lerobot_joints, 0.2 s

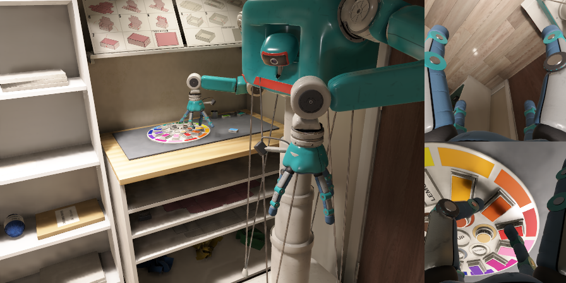R joints -23 20 31 109 29 -98 -60, 163 -543 65, 0 0 -100, 84 54 0, 40, tips 0 -27 123, 90 0 114, 0 26 123, -92 0 112. L joints 19 77 -35 116 -107 81 -51, 344 423 198, 0 0 -100, 0 -100 0, 126, tips 0 73 123, 73 0 123, 0 -73 123, -73 0 123. Torso joints 617. Base. Camera 753 869 550, -40 -85 -35, -90 44 -4
{"right_j1.pos": -23.4, "right_j2.pos": 20.2, "right_j3.pos": 31.1, "right_j4.pos": 109.1, "right_j5.pos": 29.4, "right_j6.pos": -98.1, "right_j7.pos": -59.7, "right_grip.pos": 32, "right_thumb_x.pos": 0.0, "right_thumb_y.pos": -27.2, "right_thumb_z.pos": 123.4, "right_index_x.pos": 90.0, "right_index_y.pos": 0.0, "right_index_z.pos": 113.9, "right_middle_x.pos": 0.0, "right_middle_y.pos": 26.2, "right_middle_z.pos": 123.2, "right_ring_x.pos": -92.4, "right_ring_y.pos": 0.0, "right_ring_z.pos": 111.9, "left_j1.pos": 19.3, "left_j2.pos": 77.4, "left_j3.pos": -35.1, "left_j4.pos": 116.0, "left_j5.pos": -107.3, "left_j6.pos": 80.5, "left_j7.pos": -51.4, "left_grip.pos": 100, "left_thumb_x.pos": 0.0, "left_thumb_y.pos": 72.7, "left_thumb_z.pos": 123.1, "left_index_x.pos": 72.8, "left_index_y.pos": 0.0, "left_index_z.pos": 123.1, "left_middle_x.pos": 0.0, "left_middle_y.pos": -72.8, "left_middle_z.pos": 123.1, "left_ring_x.pos": -72.8, "left_ring_y.pos": 0.0, "left_ring_z.pos": 123.1, "t1.pos": 617.0, "forward.pos": 0.0, "left.pos": 0.0, "turn_left.pos": 0.0}

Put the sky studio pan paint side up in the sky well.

{"right_j1.pos": -28.6, "right_j2.pos": 21.1, "right_j3.pos": 34.9, "right_j4.pos": 117.0, "right_j5.pos": 34.3, "right_j6.pos": -102.4, "right_j7.pos": -60.1, "right_grip.pos": 34, "right_thumb_x.pos": 0.0, "right_thumb_y.pos": -28.5, "right_thumb_z.pos": 123.4, "right_index_x.pos": 93.0, "right_index_y.pos": 0.0, "right_index_z.pos": 110.9, "right_middle_x.pos": 0.0, "right_middle_y.pos": 28.4, "right_middle_z.pos": 123.3, "right_ring_x.pos": -95.3, "right_ring_y.pos": 0.0, "right_ring_z.pos": 109.1, "left_j1.pos": 19.2, "left_j2.pos": 77.5, "left_j3.pos": -35.1, "left_j4.pos": 116.0, "left_j5.pos": -107.3, "left_j6.pos": 80.4, "left_j7.pos": -51.3, "left_grip.pos": 100, "left_thumb_x.pos": 0.0, "left_thumb_y.pos": 72.7, "left_thumb_z.pos": 123.1, "left_index_x.pos": 72.8, "left_index_y.pos": 0.0, "left_index_z.pos": 123.1, "left_middle_x.pos": 0.0, "left_middle_y.pos": -72.8, "left_middle_z.pos": 123.1, "left_ring_x.pos": -72.8, "left_ring_y.pos": 0.0, "left_ring_z.pos": 123.1, "t1.pos": 617.0, "forward.pos": 0.1, "left.pos": 0.0, "turn_left.pos": 0.0}
